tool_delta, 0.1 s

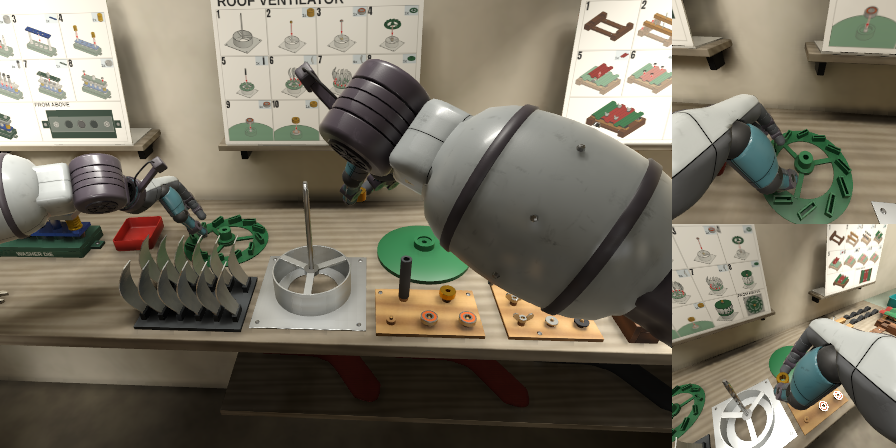R 29 322 579, -36 84 40, 75 1 66, 5, tips 21 41 153, 24 77 154, 9 55 79. L -316 515 807, 51 85 15, 28 1 -96, 29, tips 21 -24 153, 22 -92 155, 8 -54 93. Base. Camera 574, -2 55 84, 100 3 0

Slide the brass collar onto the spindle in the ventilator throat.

R547484519500500500495t501508498i501492498m500500500 L500500500500500500501t500500500i500500500m500501500 B500500500
